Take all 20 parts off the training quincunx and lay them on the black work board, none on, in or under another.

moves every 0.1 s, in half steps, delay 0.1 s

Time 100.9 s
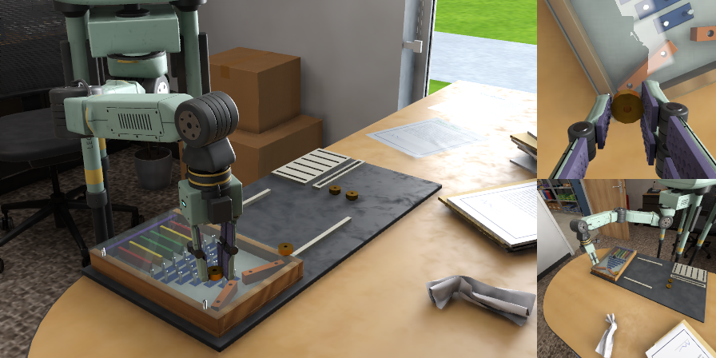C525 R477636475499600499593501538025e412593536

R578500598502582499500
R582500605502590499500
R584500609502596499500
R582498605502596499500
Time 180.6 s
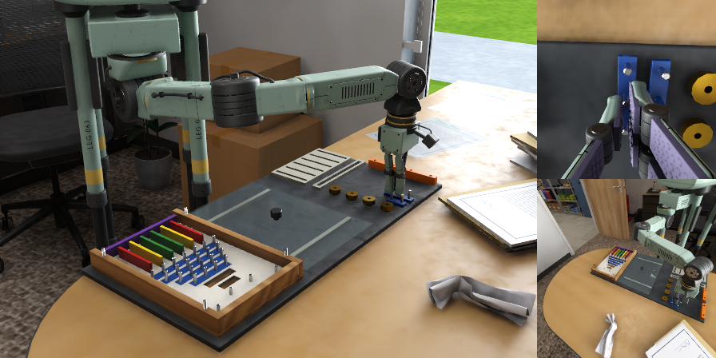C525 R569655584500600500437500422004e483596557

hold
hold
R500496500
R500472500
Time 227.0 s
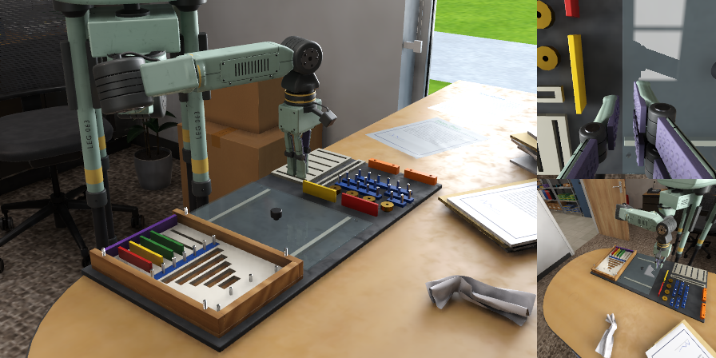C525 R512640575501600500435500424012e430583538

R395500422e372524507
R395500422
R393502419
R391502420
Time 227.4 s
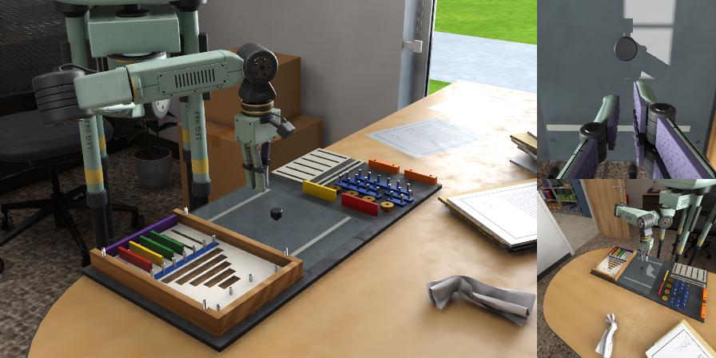C525 R490639558501600500435501424012e402588539

R393502419
R393502419
R398502423e414498555
R405504428e427490554
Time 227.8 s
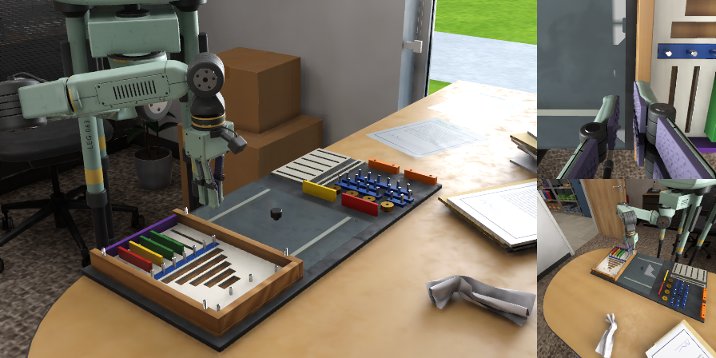C525 R467640541501600500435501424012e378593547

R421508439
R440518456
R464518474
R484508488
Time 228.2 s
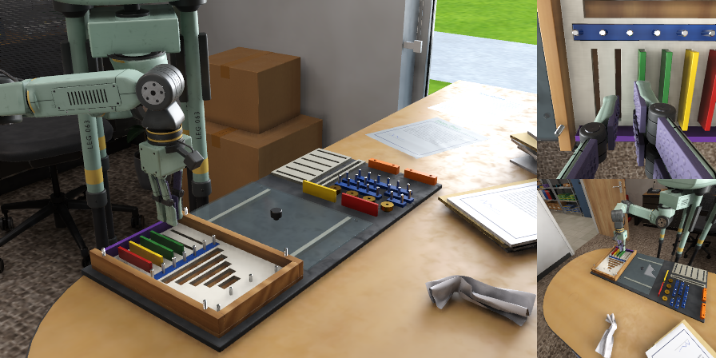C525 R450642528500600501435501424012e366594556

hold
hold
hold
R500518500
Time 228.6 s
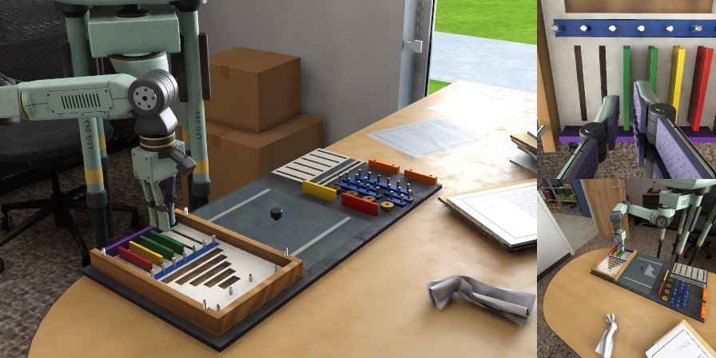C525 R448643526500600500435500424012e364595557

R500534500
R500540500
R502536499
R500530500
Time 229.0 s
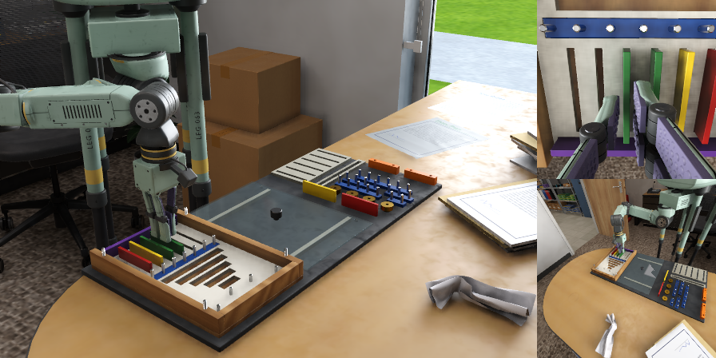C525 R448649526500600500435500424012e364597557

R500520500
R500510500
hold
hold
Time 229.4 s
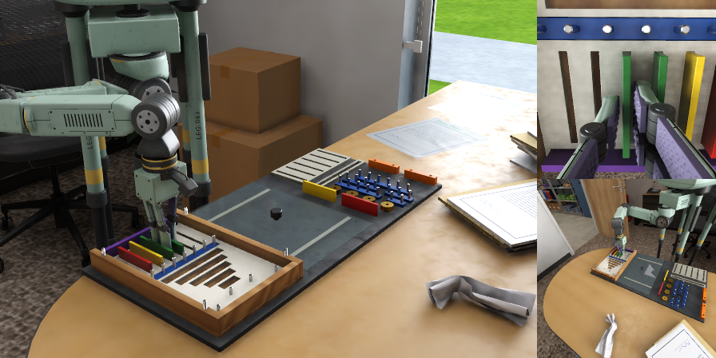C525 R448653526500600500435500424012e364600556

hold
R500500500500500500488
hold
hold
hold
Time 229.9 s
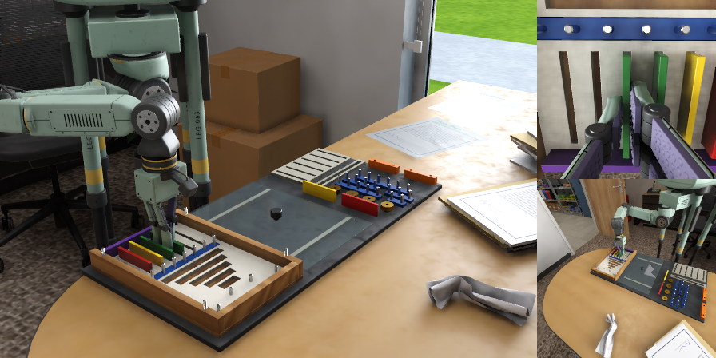C525 R448653526500600500435500424006e364600556

hold
hold
hold
hold
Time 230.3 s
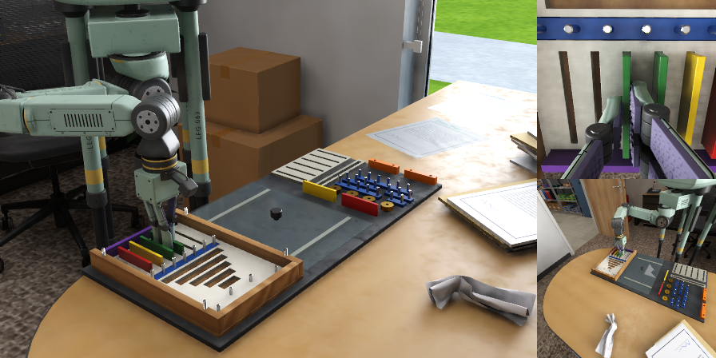C525 R448653526500600500435500424005e364600556

R500496500
R500488500
R500476500
R500464500
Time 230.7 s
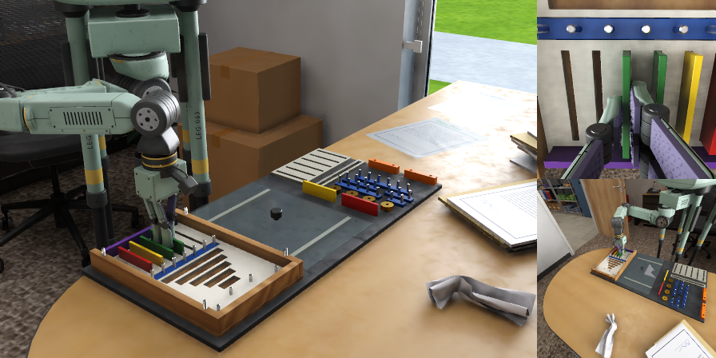C525 R449651526500600500435500424005e364599556

R500452500
R500446500
R500456500
R500480500
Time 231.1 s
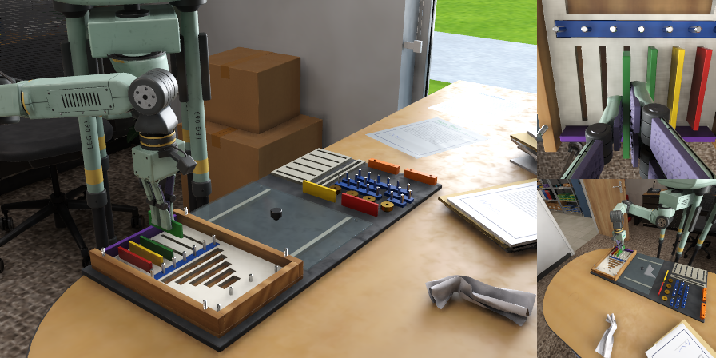C525 R449641526500600500435500424005e365594557

hold
R500500500
hold
R508496509
R521492529
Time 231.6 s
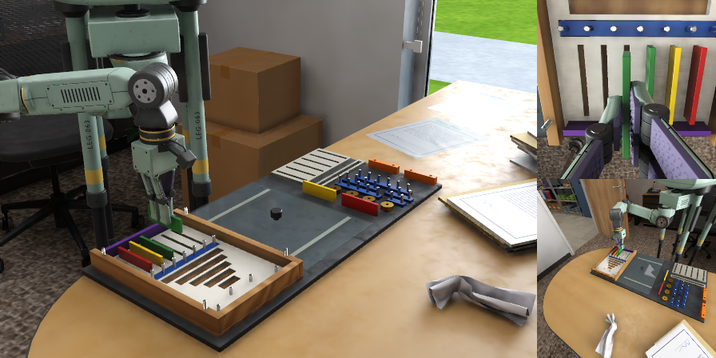C525 R448639526500600500435500424005e365593557

R540490553
R556492574
R568496590
R574500596
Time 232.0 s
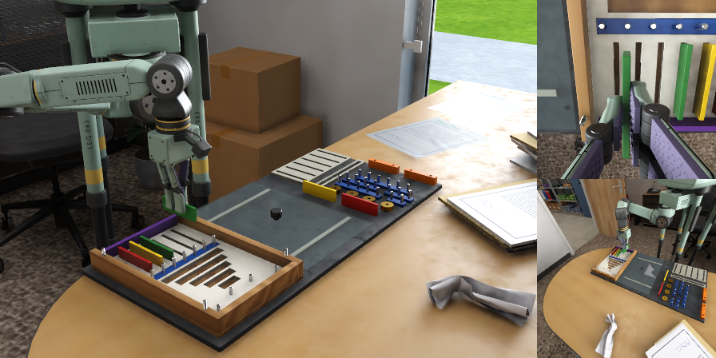C525 R456638536500600500435499424005e369589555

R575500598e562478464
R576500599
R573500599
R576500599e596480463
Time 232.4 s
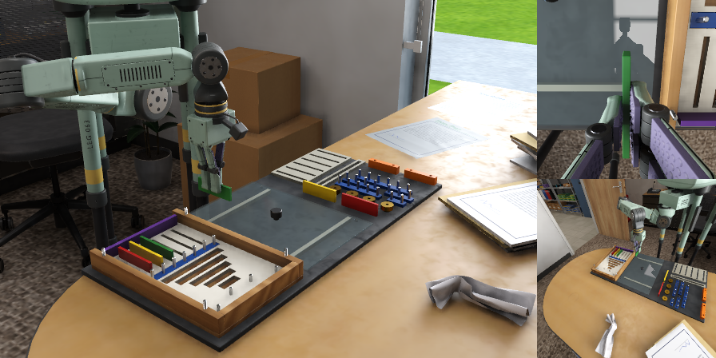C525 R472638558499600499435499424005e383583548

R575500598e610500459
R577500601e623496466
R575500598e630502473
R576502599e638504483
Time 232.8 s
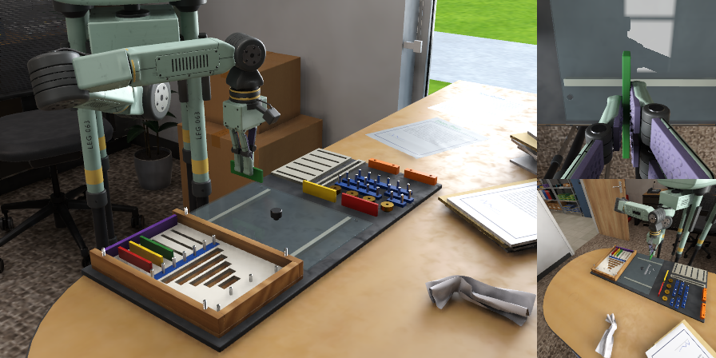C525 R488638579499600500435499424005e407579541

R571516591e634524487
R561536582e625526500
R547554561e590522503
R524566530e547522501
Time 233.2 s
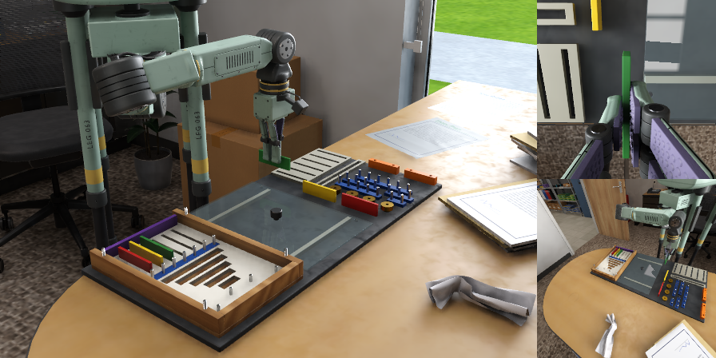C525 R503642600499600500435499424005e437582539

R507562508e515526494
R502544499
R500528500
R500512500
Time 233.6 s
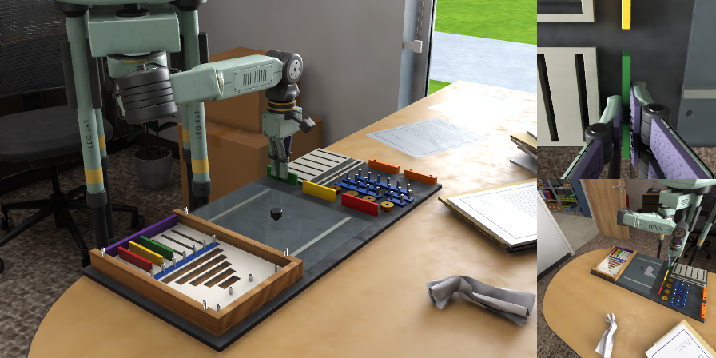C525 R506654604500600500435500424005e443587539

hold
hold
R499502498500500500514
R499502498500500500506
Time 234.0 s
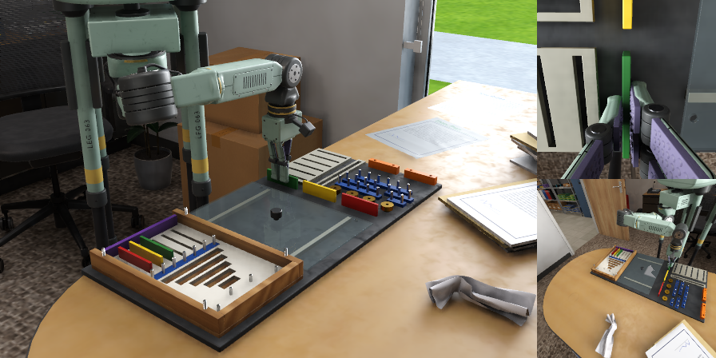C525 R506655604500600500435500424005e444587539

hold
hold
R500482500
R499454498
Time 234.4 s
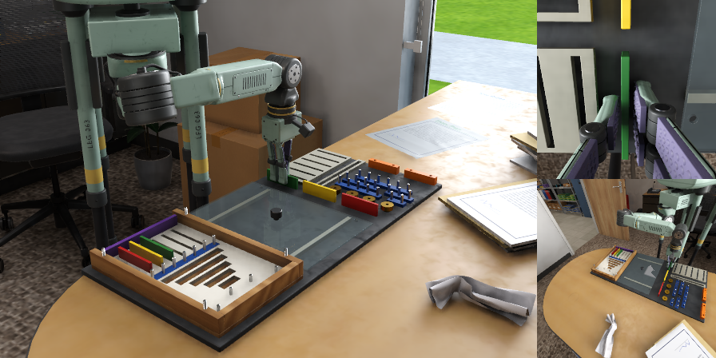C525 R506655604500600500435500424012e443588538

R486436480
R462430450
R441444421e386506487
R425472402e367528489
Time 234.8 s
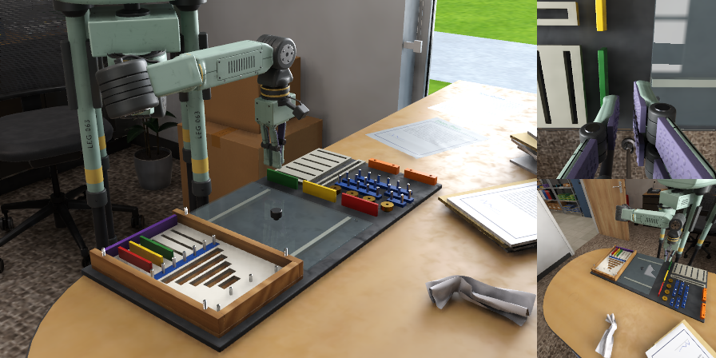C525 R501642596500600500435500424012e435583538

R418494395e359542496
R416500391e362544508
R415502390e363534524
R416502391e370506543
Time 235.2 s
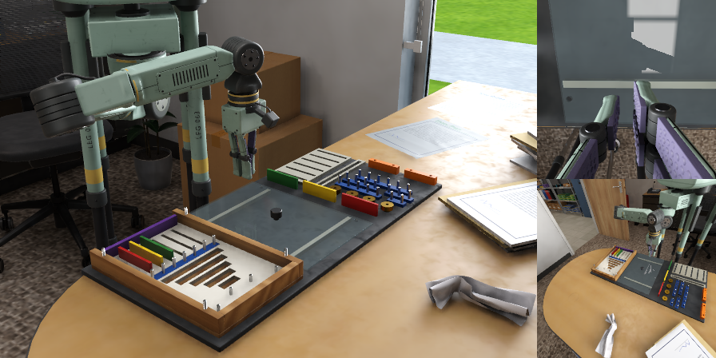C525 R483639574501600501435501424012e405591537

R416500391e385506548
R416500391e396494556
R416502391e412492556
R415500390e427502549
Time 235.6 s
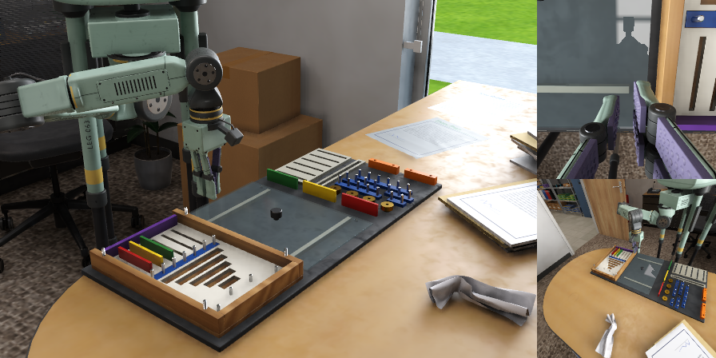C525 R466640550500600501435501424012e379593547

R418502395e442490547
R425504402e456488539
R435508415e469500527
R451518436e480514514
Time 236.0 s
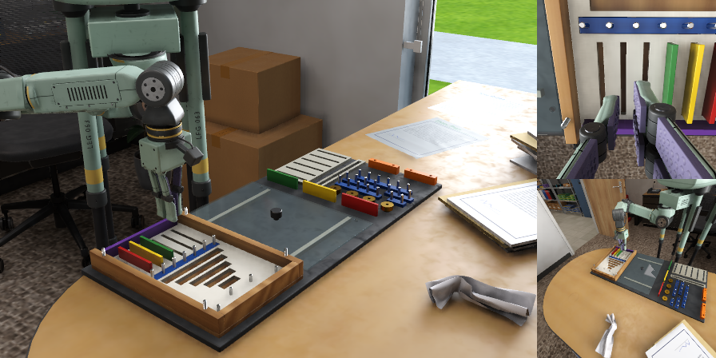C525 R450640528500600501435501424012e366592557

R470518460e488514507
hold
R498502497
hold
